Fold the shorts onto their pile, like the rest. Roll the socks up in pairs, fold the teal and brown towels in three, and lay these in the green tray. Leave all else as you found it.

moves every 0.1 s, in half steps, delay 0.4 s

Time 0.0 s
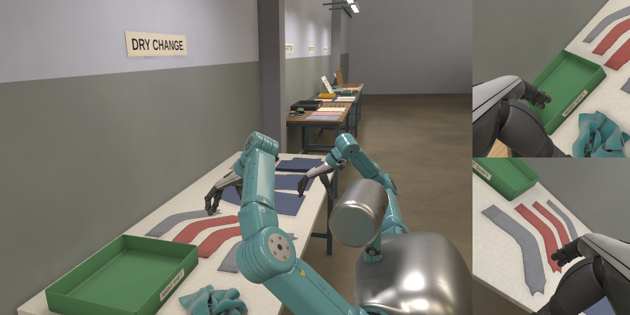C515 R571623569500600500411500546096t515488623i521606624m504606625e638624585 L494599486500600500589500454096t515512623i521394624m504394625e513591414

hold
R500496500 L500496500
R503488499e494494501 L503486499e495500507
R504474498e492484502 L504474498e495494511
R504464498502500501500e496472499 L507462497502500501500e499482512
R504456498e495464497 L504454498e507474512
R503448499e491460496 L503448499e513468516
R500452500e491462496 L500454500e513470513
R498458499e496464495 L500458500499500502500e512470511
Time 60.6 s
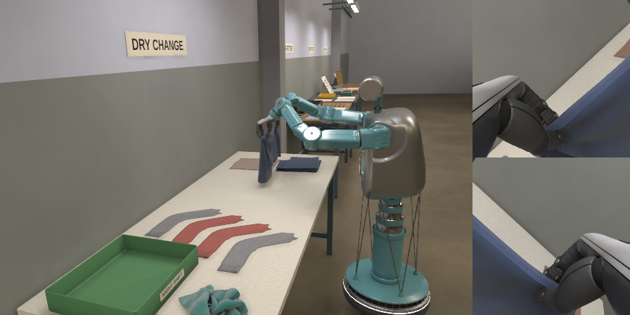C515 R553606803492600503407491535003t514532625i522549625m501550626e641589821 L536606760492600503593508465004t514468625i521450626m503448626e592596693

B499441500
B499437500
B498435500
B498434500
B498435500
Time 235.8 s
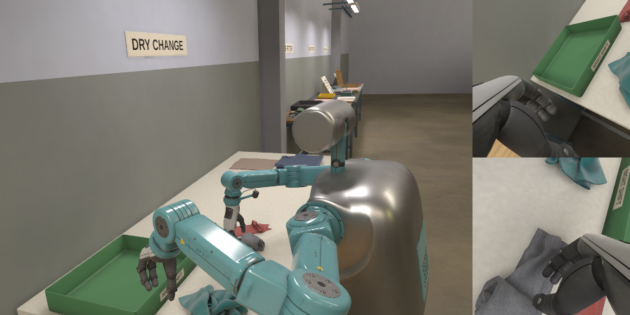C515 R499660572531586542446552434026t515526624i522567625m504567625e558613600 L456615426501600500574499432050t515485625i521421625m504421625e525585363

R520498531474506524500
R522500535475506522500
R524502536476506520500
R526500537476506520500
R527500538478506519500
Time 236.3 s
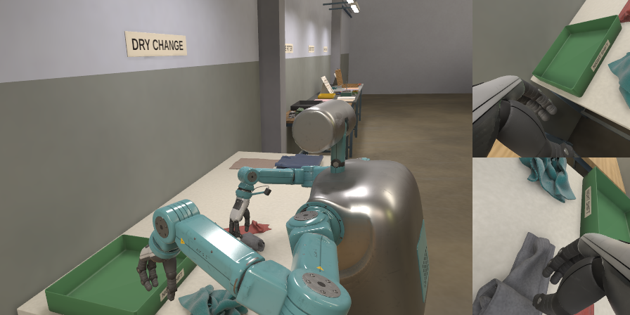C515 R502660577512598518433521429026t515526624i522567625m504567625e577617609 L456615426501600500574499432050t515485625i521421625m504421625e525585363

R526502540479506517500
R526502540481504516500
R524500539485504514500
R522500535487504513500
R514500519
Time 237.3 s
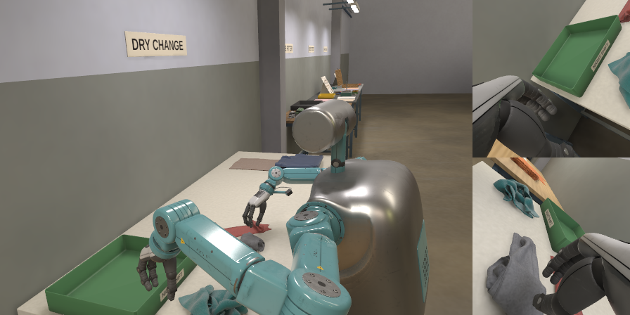C515 R513660594481597483428474436026t515526624i522567625m504567625e608619612 L456615426501600500574499432050t515485625i521421625m504421625e525585363

R493524507498500499500t500496500
R493534510
R495540511
R497542505
R499542502
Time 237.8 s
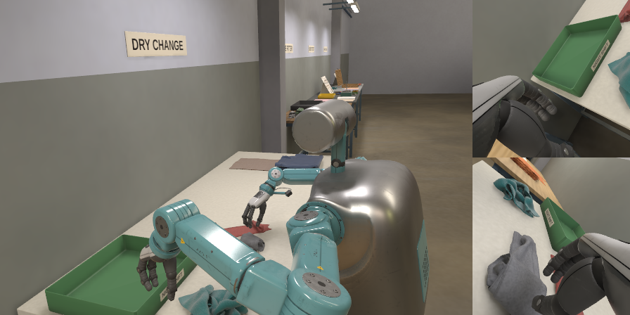C515 R513661594481597483428474436033t515523624i522571625m504571625e608619612 L456615425501600500574499432050t515485625i521421625m504421625e525585363

R500538500
R500532500
R500518500
R500508500
hold
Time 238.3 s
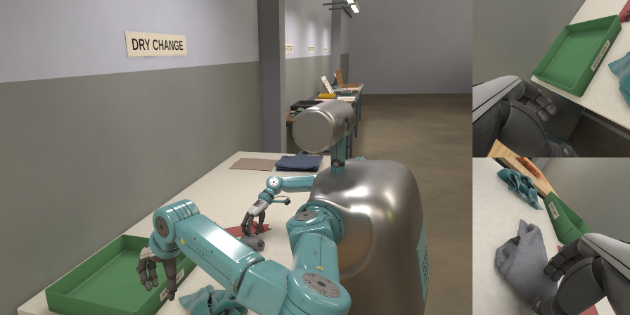C515 R512672596481597482428474436036t515522624i522572625m504572625e606624610 L456615426501600500574499432050t515485625i521421625m504421625e525585363

Ri499500500
Rt500504500i499498500m500497500
Rt500506500i500495500m500495500
Rm500495500
R500502500t500504500i500495500m500495500
Rt500504500i500495500m500495500
R498504499t500504500i500494500m500495500
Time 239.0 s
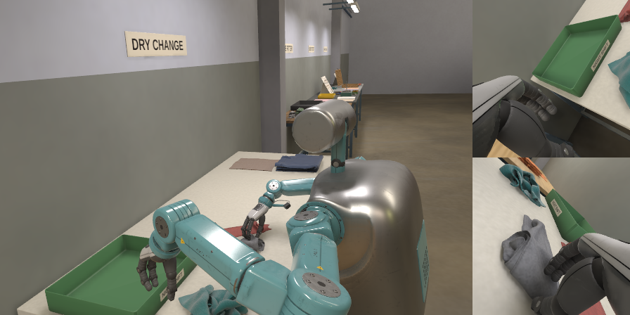C515 R511675596481597483428474436035t515522624i521572625m504572625e605626609 L456615426501600500574499432050t515485625i521421625m504421625e525585363

Rt500504500i500494500m500495500
R498504499t500504500i500493500m500495500e499494502
Rt500505500i500492499m500495500
R500504500t500505500i500491499m500494500
R500506500t500505500i500497499m500494500
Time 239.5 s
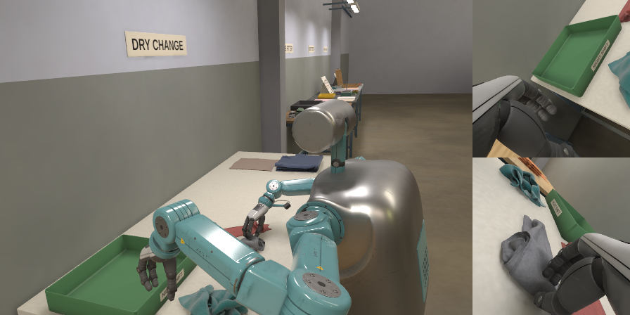C515 R511675596481597482428474436021t515529624i521567626m504564625e605626609 L456615425501600500574499432050t515485625i521421625m504421625e525585363

R498506499t500506499m500494499
Rt500507499m500493499
R500508500m500493499
R498508499t501506500m500498499
Rt501512496i499491497m500494496
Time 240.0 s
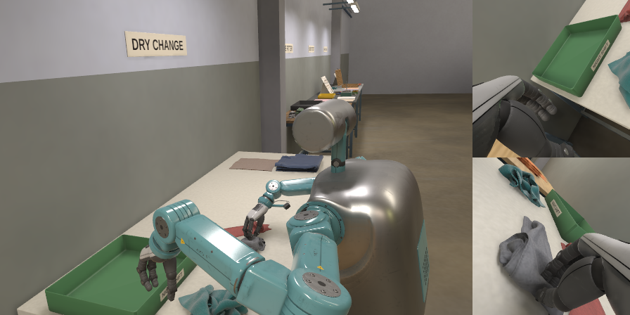C515 R511675595481596482428474436010t515534625i522561626m504557626e605625609 L456615425501600500574499432050t515485625i521421625m504421625e525584363

Rt503523491i499484495m500490495
Rt504530485i498479492m501486493
Rt504529486
hold
hold
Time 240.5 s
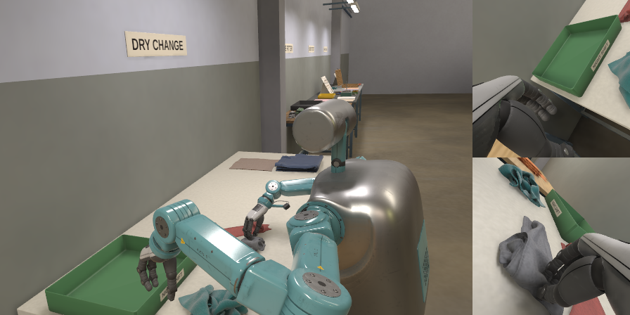C515 R511675595480596482428474436006t515537625i522561626m504555627e604626609 L456615425501600500574499432050t515485625i521421625m504421625e525584363

hold
R499496497506498495500i502483493
R496488495511494491500
R496482492515492486500
R494478491516492484500
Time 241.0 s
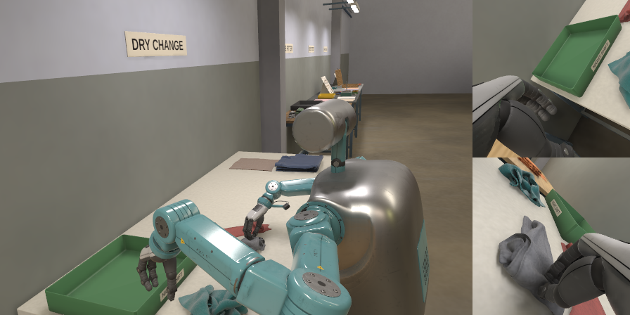C515 R510676595480596482428474436002t514539624i518557625m505555627e604626609 L456615425501600500574499432050t515485625i521421625m504421625e525584363

R493476488517492482500
R492478487518492481500
R491480484520490482500
R489482480522490481500
R489484480524490480500
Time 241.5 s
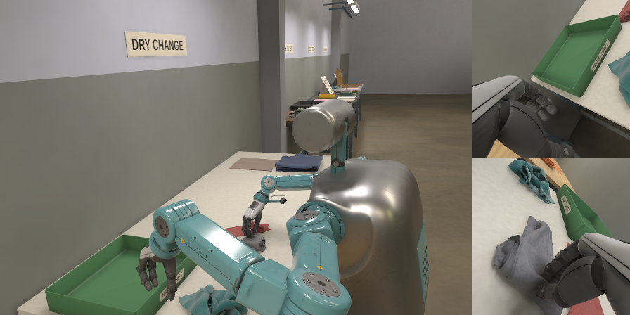C515 R510672594492599493429489430002t516539625i522556625m506555627e600623611 L456615426501600500574499432050t515485625i521421625m504421625e525584363

R488486479524490480500
R489488478524488480500
R488490475525488481500
R486492474526488479500
R486496474526488479500
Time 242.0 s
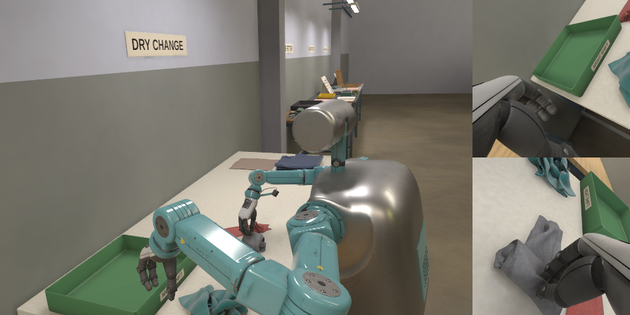C515 R508667590509599512436515425002t516538625i522556625m506554626e589619611 L456615426501600500574499432050t515485625i521421625m504421625e525584363

R486500471527488482500
R487504469529488483500
R485510468529490483500
R485518468527490485500
R485520468526490486500e443494463
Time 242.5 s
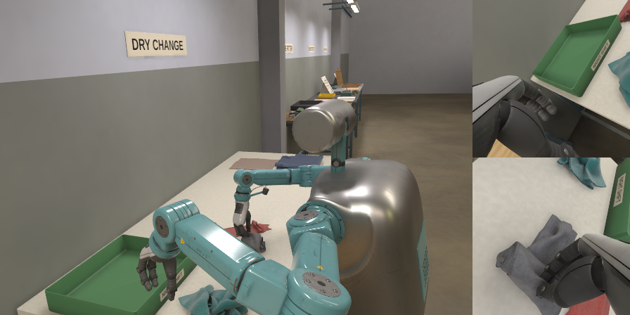C515 R506665585523591534449541425001t516539625i522555625m506554626e572616607 L456615426501600500574499432050t515485625i521421625m504421625e525584363

R485522468526490486500
R485520468523490487500
R487520467522490489500
R487516469520492489500
R488514472517494492500
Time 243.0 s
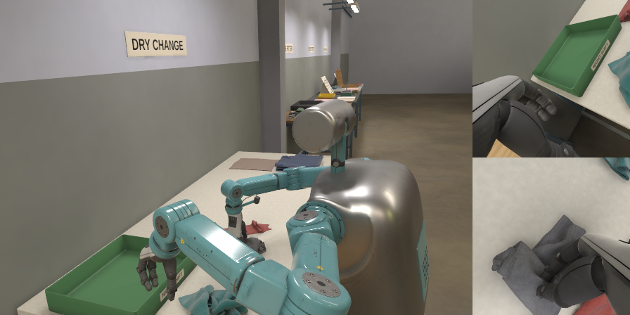C515 R502668577531574560465568435001t516539625i522555625m506554626e557615598 L456615426501600500574499432050t515485625i521421625m504421625e525585363

R490510476513494495500
R492508480511494495500
R495504487507496497500
hold
hold
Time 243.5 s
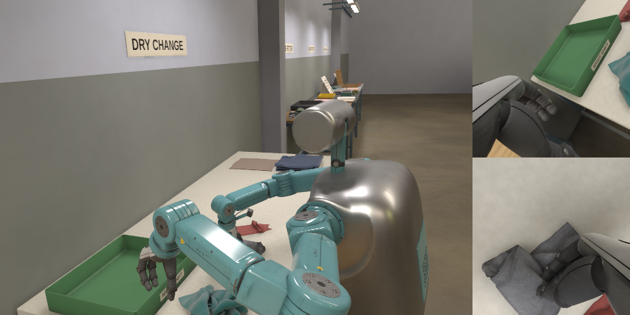C515 R498672570533558575476582447001t516539625i522555625m506554626e545615587 L456615426501600500574499432050t515485625i521421625m504421625e525585363

hold
hold
hold
R502498501t502525488i498487494m499490494
R501496503t500511495i498497498m499499497
R501496503t499494499i499508500m499510499
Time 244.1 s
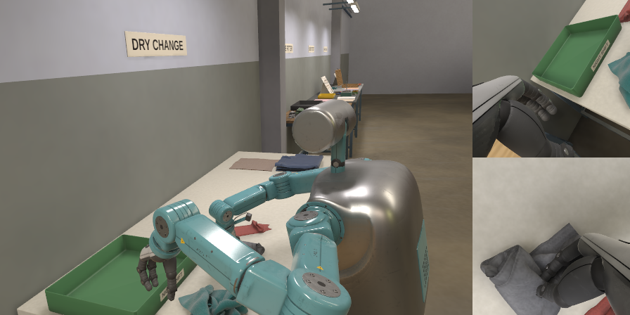C515 R497672568532554578479584450001t517539625i522555625m506554626e542616583 L456615426501600500574499432050t515485625i521421625m504421625e525585363

R501496503t499488500i500511501m500512500
R501494503t499485501i500511501m499513500
R501494503t500490501i500506501m499510500
R501496503t500497500
R501496503m500504500
R502496504
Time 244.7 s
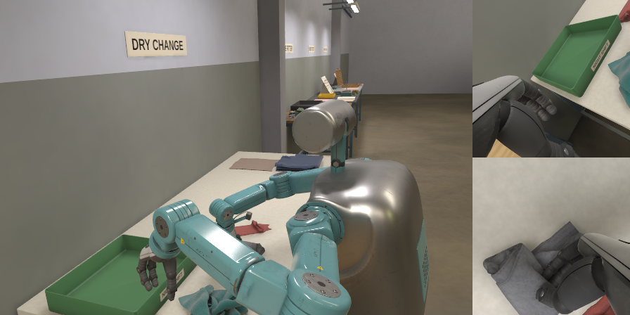C515 R498671568532554578479584450017t515532624i521564625m504563625e542615583 L456615426501600500574499432050t515485625i521421625m504421625e525585363

R503496502m500501501
R502498501m500499501
Rm500498501
Rm500497500
Rm500497500
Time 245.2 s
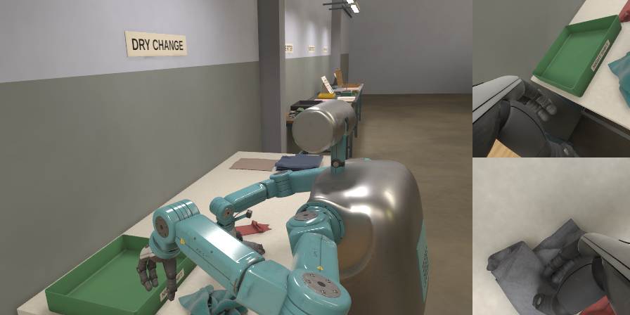C515 R498670569532554578479584450029t515526624i521568626m504571625e542615584 L456615426501600500574499432050t515485625i521421625m504421625e525585363

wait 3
R495498487
R488496472
R487492467496500502500
R488484472491500503500e490480493
R490464476484500506500e498464511
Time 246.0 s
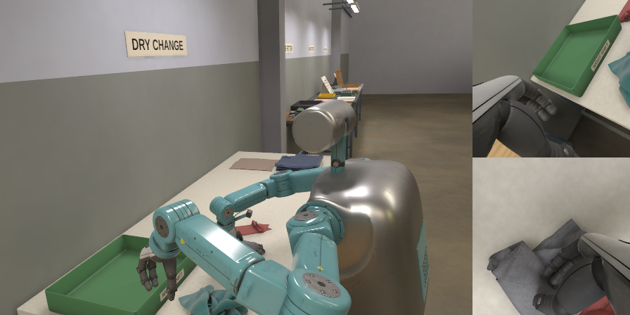C515 R498670569532554578479584450027t515526624i521568626m504568626e543615584 L456615426501600500574499432050t515485625i521421625m504421625e525585363

R492452483476500510500e507468525
R497460491472502512500
R500476500469504513500
R504490505468504515500
R504494508467504516500
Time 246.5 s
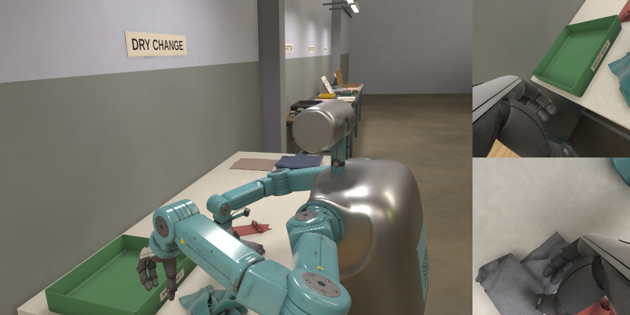C515 R495666562530560574477580445027t515526624i521568626m504568626e540611582 L456615426501600500574499432050t515485625i521421625m504421625e525585363

R507492512466504518500
R507494515464504517500
R509496518464504517500
R511496522467504516500
R514496526467504516500
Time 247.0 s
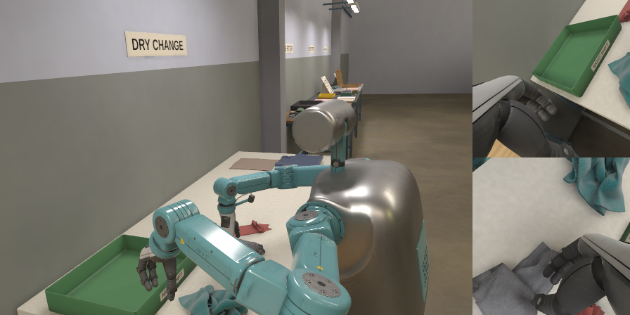C515 R495660560523581553466558426027t515526624i521568626m504568626e548611592 L456615426501600500574499432050t515485625i521421625m504421625e525585363

R517498529465504515500
R519500532465504515500
R518500537468504515500
R519500540471506514500
R521500541471504514500
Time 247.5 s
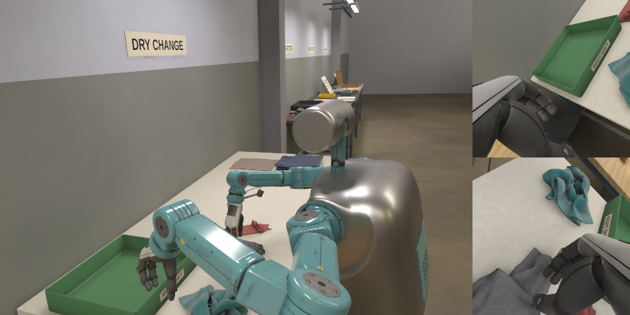C515 R496659564511596527457529415027t515526624i521568626m504567626e564616603 L456615426501600500574499432050t515485625i521421625m504421625e525585363

R522500542474504514500
R522500542477504513500
R521502541478502511500
R518502537482502509500
R511502522489502505500
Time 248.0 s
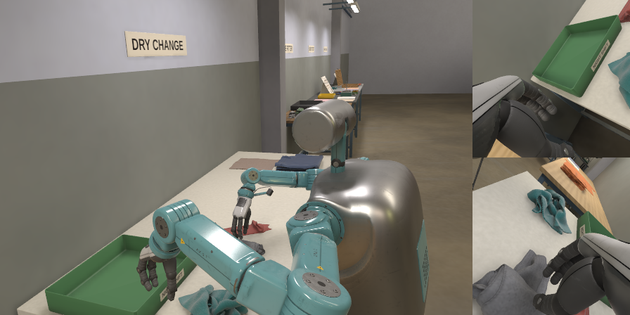C515 R501659573496600495451494413027t515526624i521568626m504567626e581622608 L456615426501600500574499432050t515485625i521421625m504421625e525585363

hold
hold
hold
R503508495t500497501i500503500m500503500
R508518491498502499500t500493501i500506500m500507500
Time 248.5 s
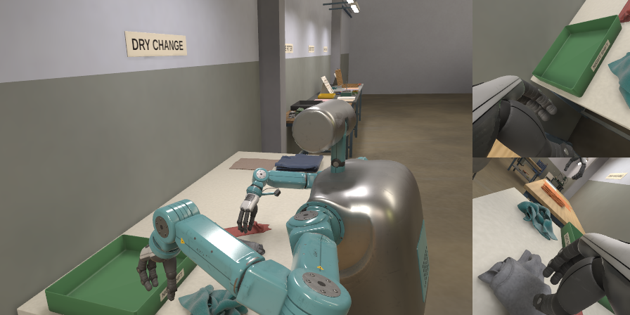C515 R506659582486597478451474417027t515526624i521568626m504567626e592624609 L456615426501600500574499432050t515485625i521421625m504421625e525585363

R511526491498504499500t500494500i500506500
R513530492499506502500
R509534494499506502500
R507536497
R504536498498502499500
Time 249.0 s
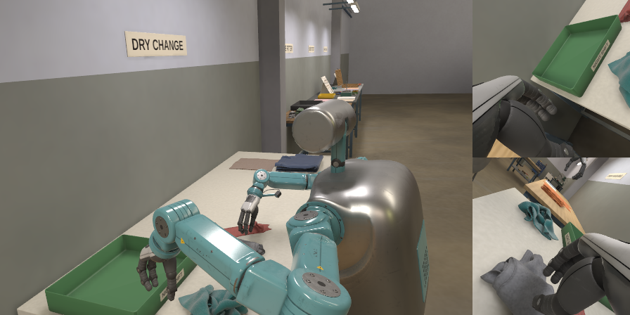C515 R507661581487597478450474417032t515523625i521571626m504570626e593625609 L456615426501600500574499432050t515485625i521421625m504421625e525585363

R501534498
R500530500
R500526500
R500514500
hold
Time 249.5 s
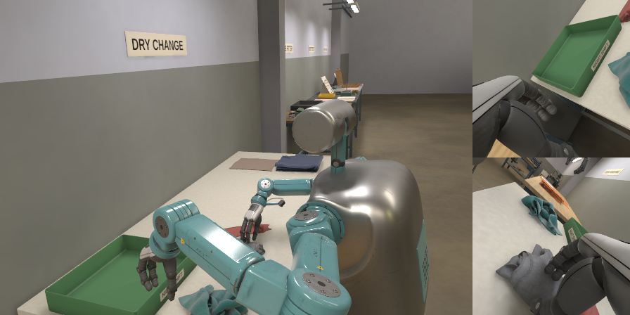C515 R509669579485596477447473419040t515519624i521574626m504574626e596629608 L456615426501600500574499432050t515485625i521421625m504421625e525585363

R500502500m500500499
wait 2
Ri500499499
Rt500503500i500496499m500498500
R499502502502500501500t500505500i500495500m500496500
R499504502
Rt500504500i500496500m500496500
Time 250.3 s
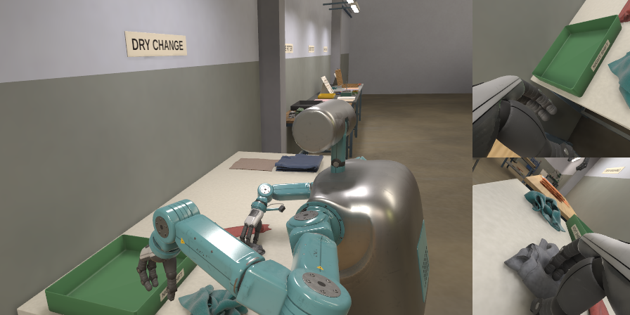C515 R509675579486596477447473420040t515519624i521575625m504575625e596631607 L456615425501600500574499432050t515485625i521421625m504421625e525585363

R500504500t500504500i500495500m500496500
Rt500504500i500495500m500496500
R498504499t500504500i500495500m500496500
R500506500t500504500i500494500m500496500
R500506500t500504500i500493500m500495500
Rt500504500i500493499m500495500
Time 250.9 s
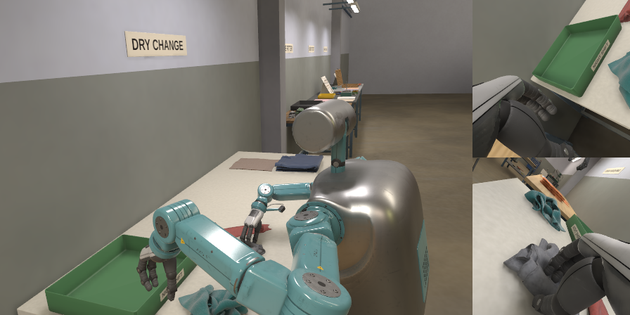C515 R509675579485596477447473420030t515525624i521570625m504570625e596631607 L456615425501600500574499432050t515485625i521421625m504421625e525585363

R500508500t500504500i500498499m500495500
Rt500505500m500494500
Rt500505500m500494500
Rt500505500m500496500
R500510500t500506500m500499499
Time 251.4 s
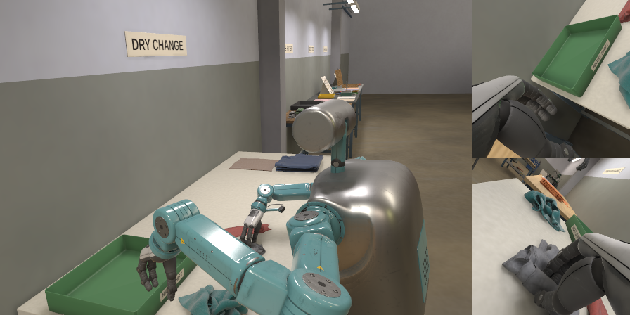C515 R508675579485596477447472420020t515530624i521565626m504565625e596631607 L456615425501600500574499432050t515485625i521421625m504421625e525585363

Rt500507499
Rt500508499i500499500
Rt501508499
hold
hold
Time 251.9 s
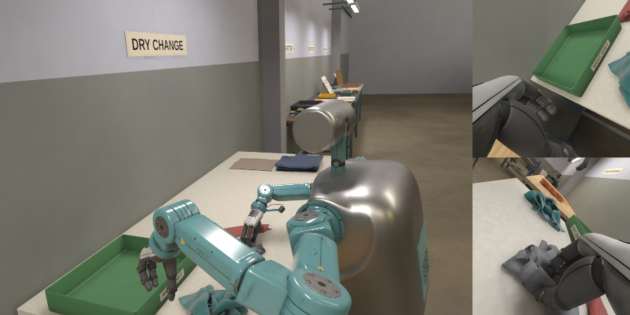C515 R508675579484596477447472420015t515534625i521566625m504563627e596631606 L456615425501600500574499432050t515485625i521421625m504421625e525585363

Rt502514495i499491498m501494498
R500510500t503523490i499485495m501491496
Rt504529485i499480493m501488495
Rt504527486
Rt504526487
hold
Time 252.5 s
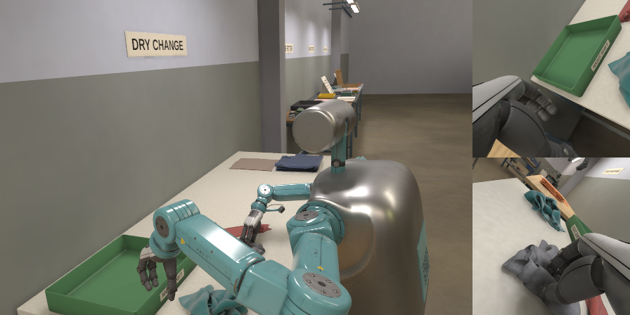C515 R508675579484596477447472420010t515540625i521566626m504564626e596631606 L456615425501600500574499432050t515485625i521421625m504421625e525585363

hold
R499500497508500496500
R497488493514498490500
R496480492518498488500
R493476488521498488500i499483494
R493476485522498486500
R491476484523496484500
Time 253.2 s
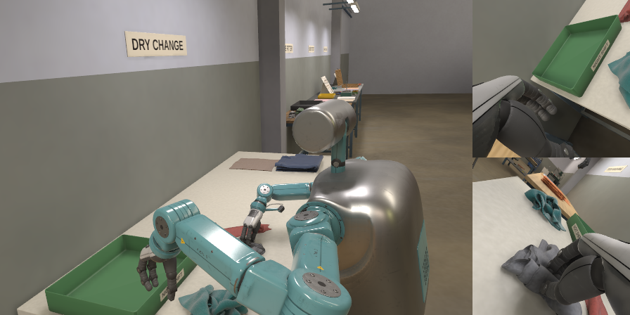C515 R508675579485597479447474419005t515544624i521564625m504563625e595631607 L456615425501600500574499432050t515485625i521421625m504421625e525585363

R488476482525496485500
R488478479526496484500
R486482478526496484500
R484484477529496483500
R484488474529496483500
